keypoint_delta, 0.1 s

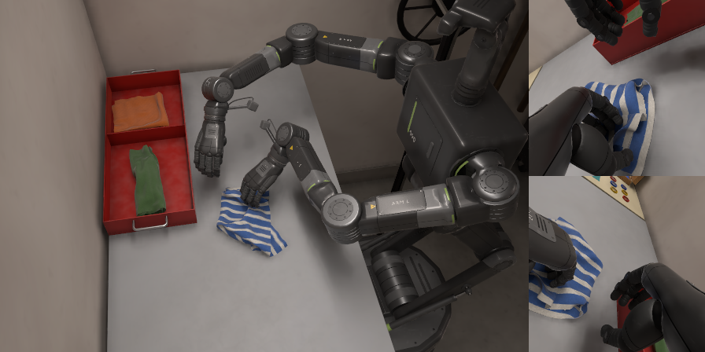R -132 1131 922, -2 99 -10, -17 -10 -98, 35, tips 15 22 124, 21 72 125, 4 72 125, -12 73 121, -28 75 109. L -23 1211 883, -4 100 -3, 81 5 58, 35, tips 15 -22 124, 21 -72 125, 4 -71 125, -13 -69 122, -28 -72 109. Base. Camera 1234, 0 79 62, 100 0 0

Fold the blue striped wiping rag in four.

R500500500499500495501500504t500500500i500501500m500500500r500500500l500500500 L502500501505500505499501499t500500500i500499500m500498501r500497500l501497499 B500500500
